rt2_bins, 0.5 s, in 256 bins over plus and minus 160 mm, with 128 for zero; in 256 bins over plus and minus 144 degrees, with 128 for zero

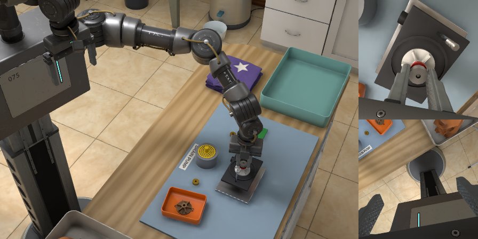R 314 37 1473, 0 0 -100, 0 -100 0, 110. L 592 472 957, 0 0 -100, 82 58 0, 25. Base. Camera 1213 -418 2281, -51 47 -72, 69 73 -1

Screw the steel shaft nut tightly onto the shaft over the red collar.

0 128 128 128 128 128 128 0 128 128 129 128 128 95 211 128 128 128
